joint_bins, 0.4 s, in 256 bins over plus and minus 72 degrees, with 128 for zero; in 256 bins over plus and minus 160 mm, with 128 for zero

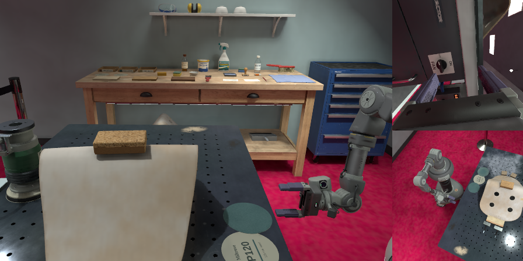R joints 40 79 13 116 101 79 -108, 480 20 797, 70 71 -1, -2 3 100, 94. Torso joints 106. Camera 116 805 1366, 65 -67 -36, -71 -70 1

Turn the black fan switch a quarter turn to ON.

125 140 129 114 128 127 131 255 128
